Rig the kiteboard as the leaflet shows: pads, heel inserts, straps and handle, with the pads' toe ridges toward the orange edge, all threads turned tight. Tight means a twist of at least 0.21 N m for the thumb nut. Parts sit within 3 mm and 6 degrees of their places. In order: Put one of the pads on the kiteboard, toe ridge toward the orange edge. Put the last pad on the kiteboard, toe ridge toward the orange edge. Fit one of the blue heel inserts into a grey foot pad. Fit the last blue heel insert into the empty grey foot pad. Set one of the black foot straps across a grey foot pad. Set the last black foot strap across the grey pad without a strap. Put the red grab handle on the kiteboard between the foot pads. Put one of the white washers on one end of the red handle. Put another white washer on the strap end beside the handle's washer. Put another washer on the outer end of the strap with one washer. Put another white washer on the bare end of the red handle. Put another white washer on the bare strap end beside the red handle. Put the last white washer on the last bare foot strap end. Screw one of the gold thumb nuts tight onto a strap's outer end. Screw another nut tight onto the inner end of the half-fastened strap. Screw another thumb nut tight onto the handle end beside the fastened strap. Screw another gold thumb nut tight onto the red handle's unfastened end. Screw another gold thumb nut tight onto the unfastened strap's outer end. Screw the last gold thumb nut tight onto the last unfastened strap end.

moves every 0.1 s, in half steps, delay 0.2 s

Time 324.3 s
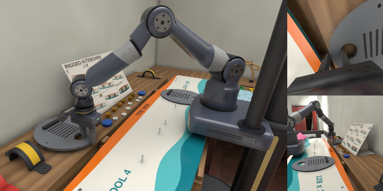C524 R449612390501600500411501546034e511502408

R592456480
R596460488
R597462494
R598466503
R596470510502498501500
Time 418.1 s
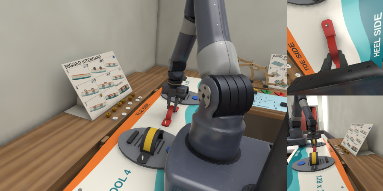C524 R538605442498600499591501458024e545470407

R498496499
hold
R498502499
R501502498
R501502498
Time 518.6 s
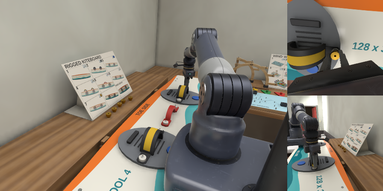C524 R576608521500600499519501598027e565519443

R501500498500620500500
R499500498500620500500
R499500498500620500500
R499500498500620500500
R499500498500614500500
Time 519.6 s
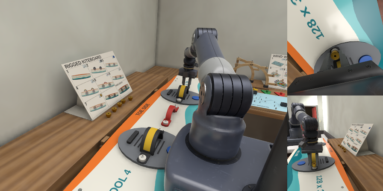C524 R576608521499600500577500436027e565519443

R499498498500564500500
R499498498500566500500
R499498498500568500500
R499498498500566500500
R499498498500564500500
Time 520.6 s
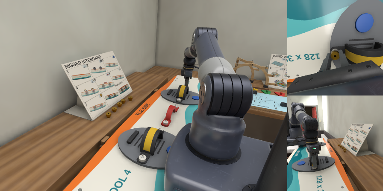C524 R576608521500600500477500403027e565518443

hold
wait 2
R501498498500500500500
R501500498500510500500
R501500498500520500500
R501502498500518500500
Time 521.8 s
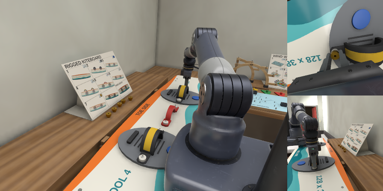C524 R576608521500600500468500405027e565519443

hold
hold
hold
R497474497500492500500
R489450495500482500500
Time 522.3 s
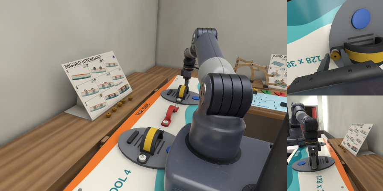C524 R576608521500600500466499406038e565519443

R464432489500466500500
R439430480500448500505
R416444474500436500500
R403466469500430500500
R399484468500428500500
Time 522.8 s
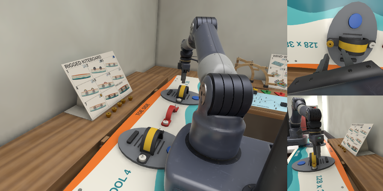C524 R564593518500600500503500400043e559505438

R402492471500430500500
R402498471500430500500
R405504469500430500500
R410508471499430502500
R409510470499428502500
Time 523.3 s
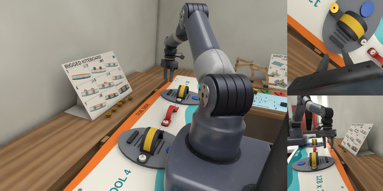C524 R540591510500600500559500419043e548497434

R408512472500428500500
R408514472500432500500
R405518469500430500500
R405522469500430500500
R403526469500430500500
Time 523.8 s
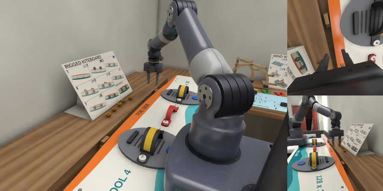C524 R513596501500600500598500480043e533495430

R404530471500432500500
R412530473500440500500
R424532476500450500500
R447530482499466502500
R468526488499480502500
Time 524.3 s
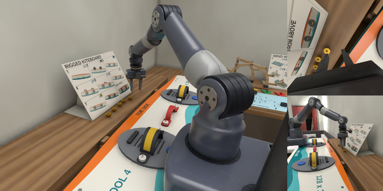C524 R490603494501600500594500535043e521500429

R485516494
R495510497
hold
R502500499500500500500
R502498499
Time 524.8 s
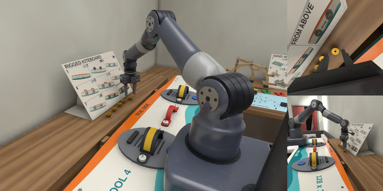C524 R483609492500600499588500547043e516504429

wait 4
R502498499
hold
hold
hold
R502510499
R502522501
R500528500
R500526500
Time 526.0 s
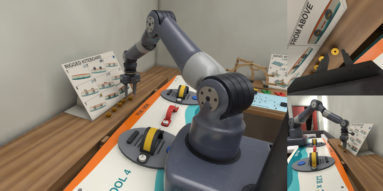C524 R484609492500600499588500547043e516505429

R500522500
R501516498
R502508499
R502502499
hold
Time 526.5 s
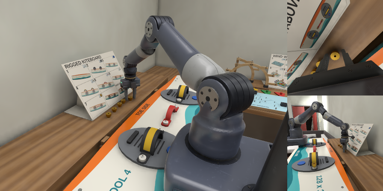C524 R484616492500600499589500547043e515509431

R501498498500500500460
R501498498500500500460
R501498498500500500460
hold
hold
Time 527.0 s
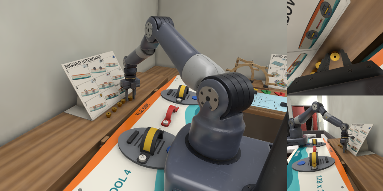C524 R484617492500600499588500547032e515509431

hold
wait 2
R511480497502494501500
R524464494502484501500
R548460490500464500500
R568468485498448499500
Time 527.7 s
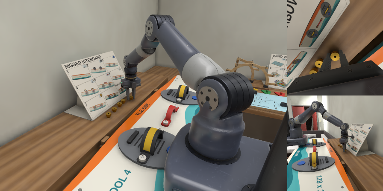C524 R486613492500600500586500552027e517505430

R577474483500438500500
R579478483500436500500
R578482485500434500500
R576484485500432500500
R572486484501434498500
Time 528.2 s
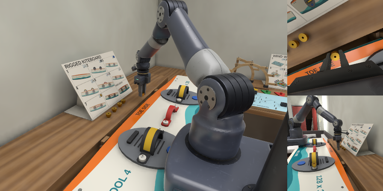C524 R504607489499600500551501586027e526496428

R570488485501434498500
R570490485500434500500
R572490486500434500500
R574490484501434498500
R574490484501434498500
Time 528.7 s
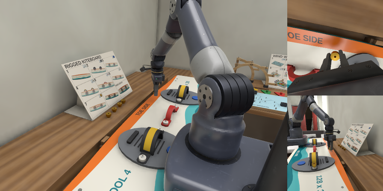C524 R523604485499600500490500600027e536488426

R574492484500434500500
R576492485500434500500
R577494483500440500500
R570496483500448500500
R557500488501464498500
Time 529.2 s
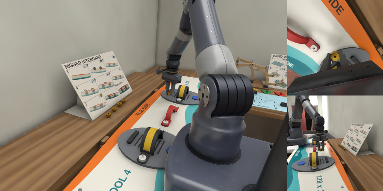C524 R544602482499600500435500576027e547483423

R537502491501480498500
R520502495
R509502498500498500500
R502502499
hold
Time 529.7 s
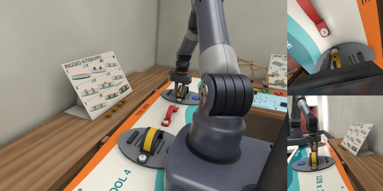C524 R555603480500600500419500558027e554482422

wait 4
R498498499
hold
R499500498
hold
hold
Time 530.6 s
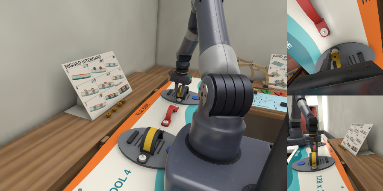C524 R555603480500600500419500558027e554482423

R505502503
R509508504
R507514504
R504514501
R502514501
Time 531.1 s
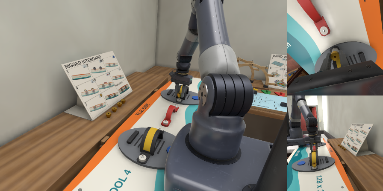C524 R556604480500600499419500558027e555483423

R500512500
R501506498
hold
hold
R501500498500548500500
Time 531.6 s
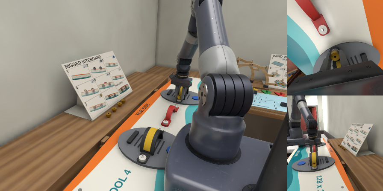C524 R556608481500600499419500558027e555485425

R501500498500598500500
R501500498500616500500
R501500498500616500500
R501500498500620500500
R501500498500616500500
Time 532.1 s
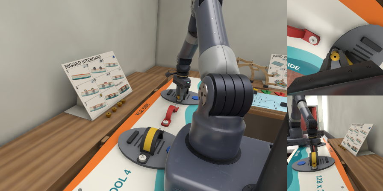C524 R556608481500600500475500597027e555485425

R501500498500620500500
R501500498500620500500
R501500498500620500500
R501500498500618500500
R501500498500620500500
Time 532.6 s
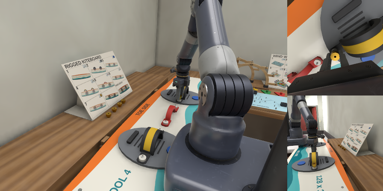C524 R556608481500600500575500566027e555485425

R499500498500618500500
R499500498500620500500
R499500498500618500500
R499500498500618500500
R499500498500620500500
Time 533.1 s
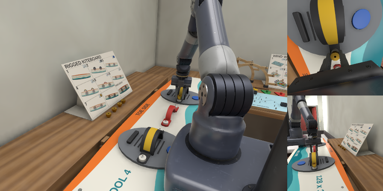C524 R556608481500600500592500461027e555485425

R499500498500618500500
R499500498500616500500
R499500498500618500500
R499500498500618500500
R499500498500618500500
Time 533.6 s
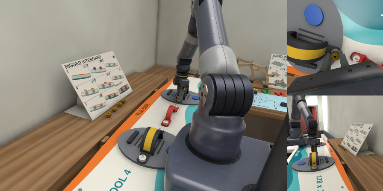C524 R556608481500600499505499400027e555485425

R499500498500620500500
R499500498500618500500
R499500498500604500510
R499498498500524500500
R500496500500434500500
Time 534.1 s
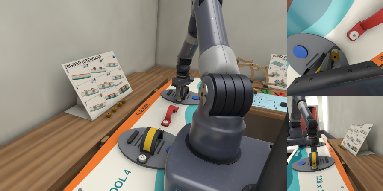C524 R556608481500600499414500449027e555485426

R500496500500392500500
R500496500500384500500
R501494498500386500500
R501494498500384500500
R501496498500382500500
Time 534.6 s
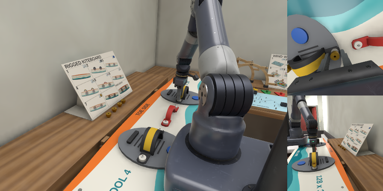C524 R556607481500600499475499403037e555485425

R498496499500382500500
R498496499500384500500
R501498498500384500500
R501500498500382500500
R501500498500382500500
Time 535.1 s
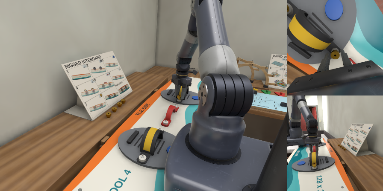C524 R556606481500600500567499426037e555484425

R501500498500384500500
R501498498500386500500
R499498498500386500500
R499498498500384500500
R500500500500384500500
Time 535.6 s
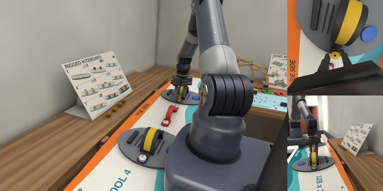C524 R556606481500600500597500526037e555484425

R500500500500384500500
R501500498500386500500
R501498498500384500500
R501498498500382500500
R500498500501384498500
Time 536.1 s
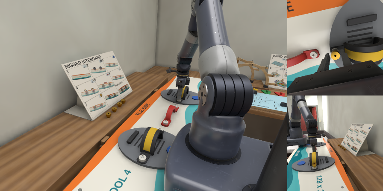C524 R556607481499600499522501598037e555485425

R500500500500384500500
R499500498500382500493
R501498498502384501500
R500498500502394501500
R501498498500434500500
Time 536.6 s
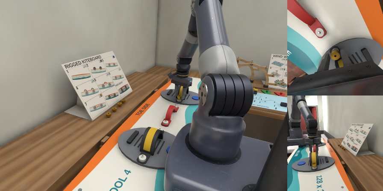C524 R556607481500600499423501563032e555485425

R499500498500476500500
hold
hold
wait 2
R501498498500550500485
R501498498500598500500
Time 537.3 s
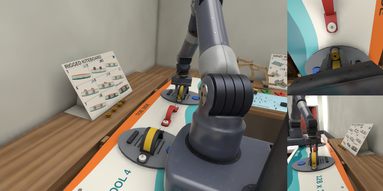C524 R556607481500600499404500528030e555485425

R500498500500616500500
R501498498500620500500
R501498498500618500500
R501498498500616500500
R501498498500618500500
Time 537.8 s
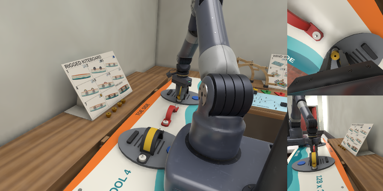C524 R556607481500600500463500593027e555485425

R501498498500616500500
R501498498500616500500
R501498496500618500500
R501498496500620500500
R501498496500618500500
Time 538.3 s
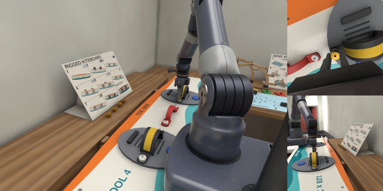C524 R556607481500600500557500582027e555485425

R501498496500616500500
R501500496500620500500
R499500496500620500500
R499500496500616500500
R499500496500618500500
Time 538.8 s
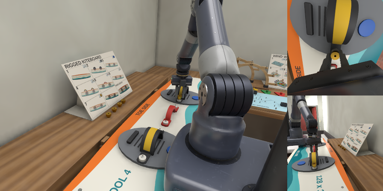C524 R556607481500600500597500475027e555485425

R499500496500618500500
R499500496500616500500
R499500498500618500500
R499500498500618500500
R499500498500616500500
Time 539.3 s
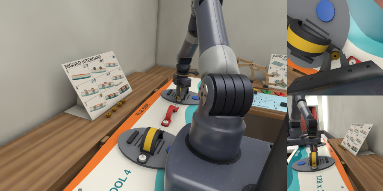C524 R557607481500600499521499402027e555485425

R499500498500618500500
R499500498500620500500
R499500498500618500500
R498500499500602500510
R498500499500520500509
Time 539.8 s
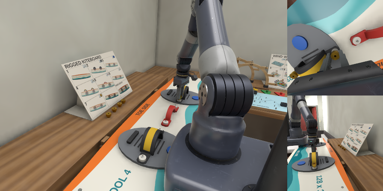C524 R557607481500600499430499429027e555485425

R500498500500430500500
R501498498500390500500
R501498498500382500500
R501498498500382500500
R500498500500384500500
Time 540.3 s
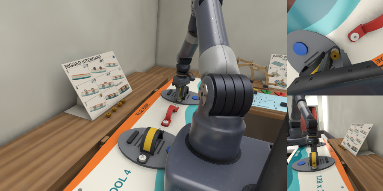C524 R556607481500600499442499419036e555485425

R500498500500384500500
R499498498500384500500
R499498498500382500500
R501500498500382500500
R501500498499382502500
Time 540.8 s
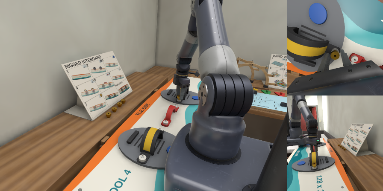C524 R556607481500600499545499411036e555485425

R501500498499384502500
R500498500500382500500
R500498500500382500500
R499498498500382500500
R501500498500384500500
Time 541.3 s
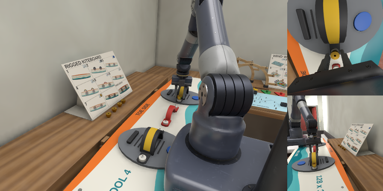C524 R556607481500600499599500489036e555485425

R501500498500382500500
R501500498500384500500
R499498498502382501500
R498498499502384501500
R500498500500382500500
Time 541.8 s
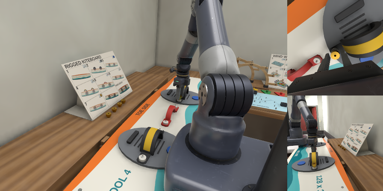C524 R556607481500600499545501590036e555485425

R501500498500380500500
R501500498500382500500
R501498498500384500494
R500498500500382500500
R500498500502390501500
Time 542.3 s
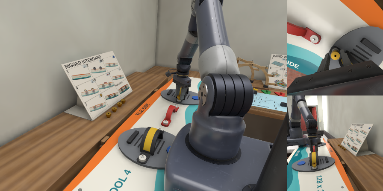C524 R556607481499600499450500586036e555485425

R499500498502430501500
hold
hold
R501498498500500500500
hold
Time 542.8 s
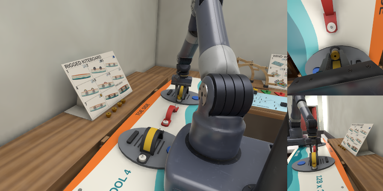C524 R556607481499600499404500529030e555485425

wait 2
R500500500500550500485
R500500500500598500500
R500500500500618500500
R501500498500616500500
R501500498500616500500
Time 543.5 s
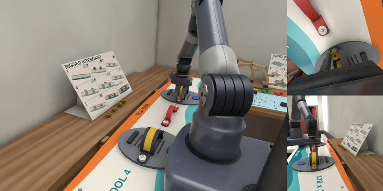C524 R556607481499600499427500569027e555485425

R501500498500618500500
R501500498500616500500
R501500498500620500500
R501500498500616500500
R501500498500618500500
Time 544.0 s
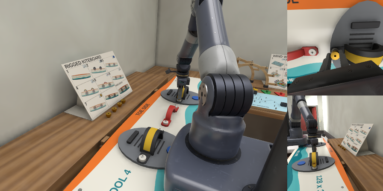C524 R556607481500600500528500596027e555485425

R501500498500618500500
R501500496500616500500
R501500496500616500500
R501500496500618500500
R499500496500616500500
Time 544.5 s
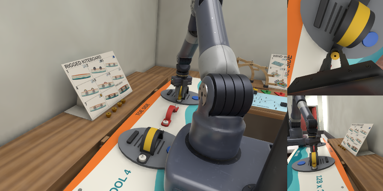C524 R556607481500600500600500506027e555485425

R499500496500616500500
R499500496500618500500
R499500498500618500500
R499500498500614500500
R499500498500616500500
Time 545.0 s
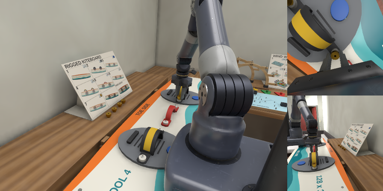C524 R557607481500600499560499420027e555485425

R499500498500618500500
R499500498500618500500
R499500498500618500500
R499500498500620500500
R499500498500618500500
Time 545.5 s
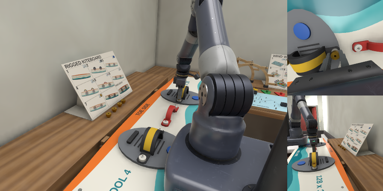C524 R557607481500600499456499410027e555485425

R498500499500600500510
R498500499500518500509
R500500500500432500500
R501498498500390500500
R501498498502384501500
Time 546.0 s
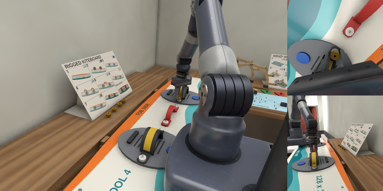C524 R556607481500600499413499451036e555485425

R500498500502382501500
R500498500500384500500
R501498498500382500500
R501500498500384500500
R501500498500382500500
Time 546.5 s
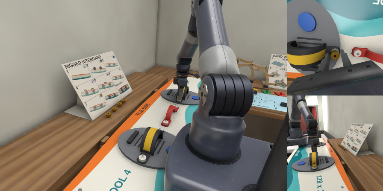C524 R556607481500600499504499400036e555485425

R499500498500384500500
R499498498500382500500
R498498499500380500500
R500498500500382500500
R501500498500382500500
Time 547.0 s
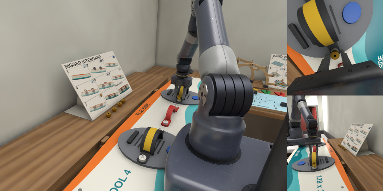C524 R556607481500600499591500458036e555485425

R501500498500384500500
R501498498500384500500
R501498498500382500500
R501498498500382500500
R498500499500382500500
